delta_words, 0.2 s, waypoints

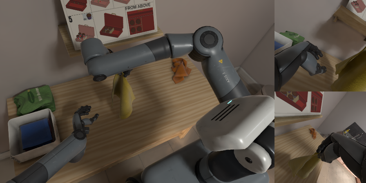R -12 601 534, 9 99 6, 80 -10 59, 0, tips 12 40 122, 24 54 124, 6 58 125, -13 50 121. L -142 803 434, 55 42 72, 79 1 -62, 37, tips 17 -20 124, 26 -73 125, 6 -73 125, -15 -74 121. Base. Camera 1757, 8 81 58, 100 -10 0

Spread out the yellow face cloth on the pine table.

R right 0t510534482i498481491m500488494r500500500 L close 1t500500500i500500500m500500500r500499500 B500500500
